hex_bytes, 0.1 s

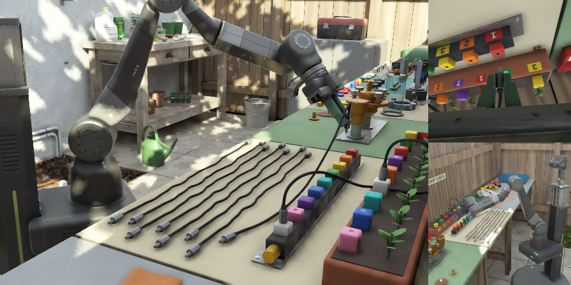R 329 281 1168, 51 75 -41, 66 -4 75, 12. Base. Camera 405, 0 28 96, 100 -1 0

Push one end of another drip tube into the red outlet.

81F80987E7F17D57D0FFF800800800
